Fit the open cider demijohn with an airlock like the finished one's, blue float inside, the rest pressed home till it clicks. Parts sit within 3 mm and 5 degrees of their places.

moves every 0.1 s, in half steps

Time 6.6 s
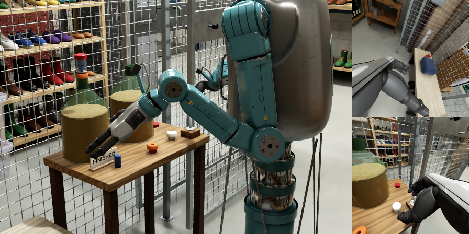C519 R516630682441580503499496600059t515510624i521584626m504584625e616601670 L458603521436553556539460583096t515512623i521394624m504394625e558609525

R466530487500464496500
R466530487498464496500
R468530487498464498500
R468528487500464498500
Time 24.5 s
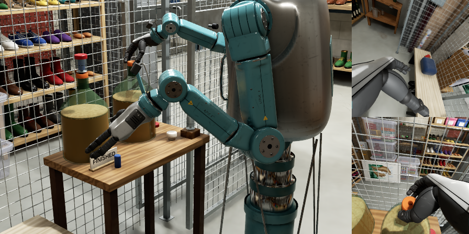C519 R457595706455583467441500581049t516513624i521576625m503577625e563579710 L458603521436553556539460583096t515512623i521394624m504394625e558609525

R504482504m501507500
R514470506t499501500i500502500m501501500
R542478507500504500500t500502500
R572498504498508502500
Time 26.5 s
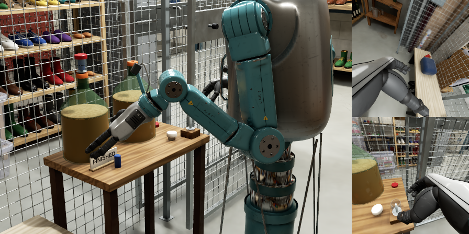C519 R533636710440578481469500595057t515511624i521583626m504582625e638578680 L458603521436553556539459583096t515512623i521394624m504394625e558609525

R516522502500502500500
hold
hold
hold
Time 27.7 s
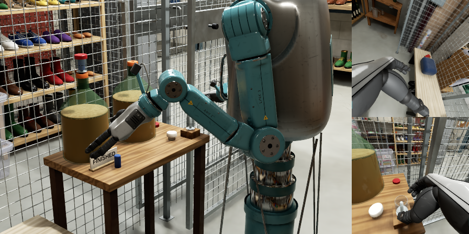C519 R522652712440578482471500596057t515511624i521583626m504582625e625591680 L458603521436553556539460583096t515512623i521394624m504394625e558609525

R476534493
R482526496
R490514496
hold
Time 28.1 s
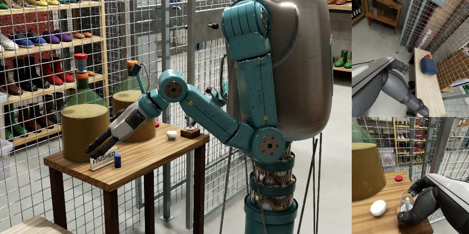C519 R518657711440578482471500596057t515511624i521583626m504582625e620595678 L458603521436553556539460583096t515512623i521394624m504394625e558609525

hold
R500500500
Rt500503500i500498500m500497500
Rt500509500i500492500m500492500
Rt500512500i500488500m500488500
Rt500511500i500488500m500488500
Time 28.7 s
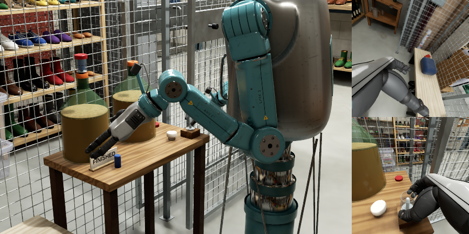C519 R518657710440578482471500596043t515518624i521576626m504575625e620596678 L458603521436553556539460583096t515512623i521394624m504394625e558609525

Rt500510500i500487500m500488500
Rt500503500i500494500m500499500
Rt500502499i500498499m500500499
Rt500508498i499497498m500499499
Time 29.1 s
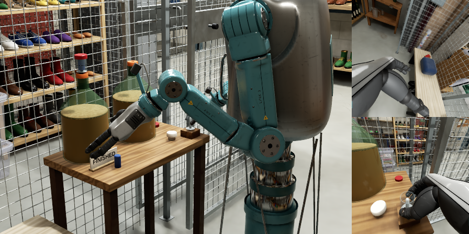C519 R518657711440578482471500596034t515520625i521569626m504570626e620596678 L458603521436553556539460583096t515512623i521394624m504394625e558609525

Rt501513497i499493498m500496499
Rt501513497m500496499
R500496500t501514497i500491498m500494498
R500482500i500490498
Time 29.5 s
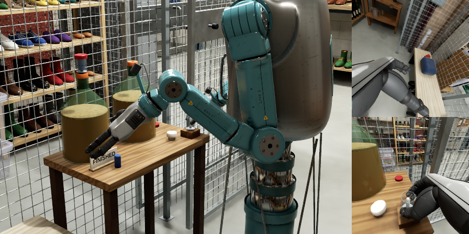C519 R518657710440578482471500596032t515523624i521569626m504570625e620595678 L458603521436553556539460583096t515512623i521394624m504394625e558609525

R500464500
R500448500
R498438500e517472532
R486420502500496500500e511468546
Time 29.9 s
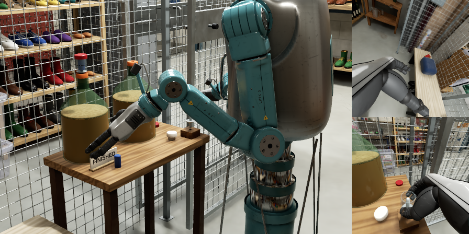C519 R518647710440578482471500596032t515522624i521569626m504570625e623591682 L458603521436553556539460583096t515512623i521394624m504394625e558609525

R474408501500494500500e499466556
R456402501500490500500e480466568
R442404501500488500500e462468575
R438406502500486500500e452466575
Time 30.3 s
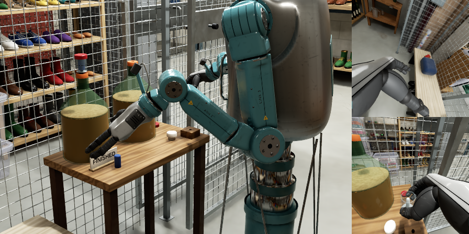C519 R509627711441578478465500594032t515522624i521569626m504570625e619585696 L458603521436553556539460583096t515512623i521394624m504394625e558609525

R438406502500486500500e446464571
R438404500500486502500e440460567
R436406500500486502500
R436406502500486500500
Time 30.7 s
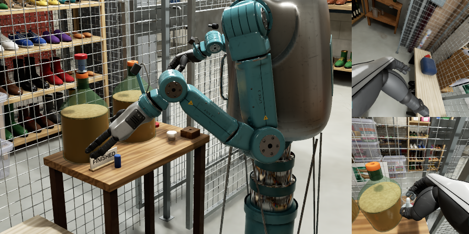C519 R496607710444578473456500590032t515522624i521569626m504570625e607576710 L458603521436553556539460583096t515512623i521394624m504394625e558609525

R438406502500486500500
R438404502500486500500
R438406500500486500500
R438408502500488502500
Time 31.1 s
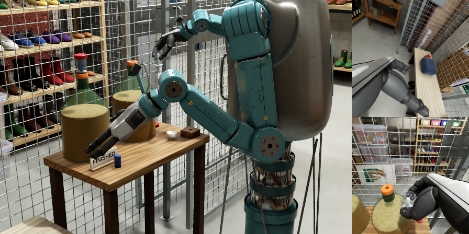C519 R483587711447578467447500585032t515522624i521569626m504570625e591569718 L458603521436553556539460583096t515512623i521394624m504394625e558609525

R442414503500488502500
R456432501500490502500
R470454499500494500500
R486476500
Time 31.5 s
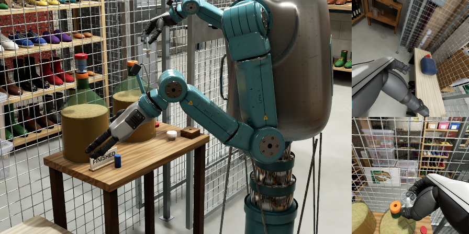C519 R474573711450578463441500581032t515522624i521569626m504570625e578567720 L458603521436553556539460583096t515512623i521394624m504394625e558609525

R494490500500498502500
hold
hold
R484500496500502500500
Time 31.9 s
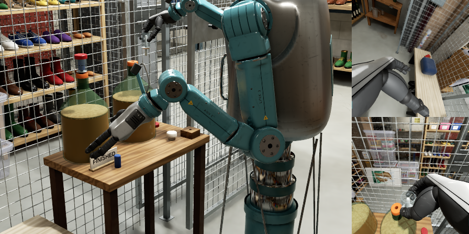C519 R473571710450578463440500580032t515522624i521569626m504570625e577567720 L458603521436553556539460583096t515512623i521394624m504394625e558609525

R464500489
R444502483502500498500
R438504480
R454512485
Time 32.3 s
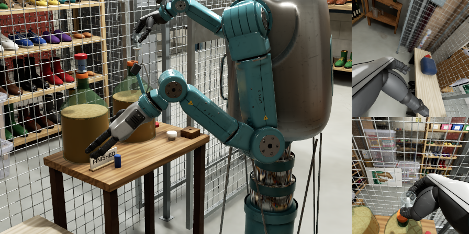C519 R463572707450579463441500580032t515522624i521569626m504570625e565570716 L458603521436553556539460583096t515512623i521394624m504394625e558609525

R476522493
R492524498
R498522500
R500518500
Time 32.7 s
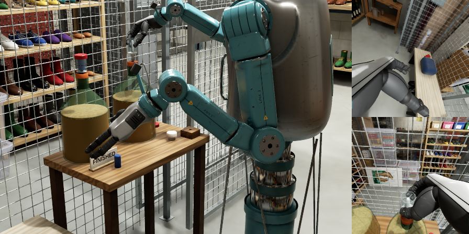C519 R459576706450579464441500580032t515522624i521569626m504570625e563572714 L458603521436553556539460583096t515512623i521394624m504394625e558609525

R500516500
R500510500
hold
hold
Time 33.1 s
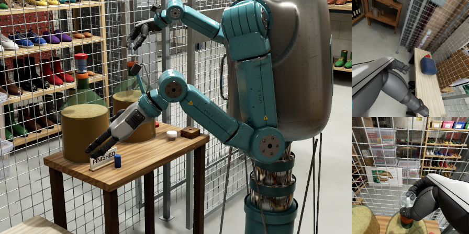C519 R459579706450579464441500581032t515522624i521569626m504570625e564573714 L458603521436553556539460583096t515512623i521394624m504394625e558609525

R500508500t501518496i499488496m501493498
R500518500t503532489i499478492m501488496
R500522500t505545480i499469487m501483494
R502522500t505546479
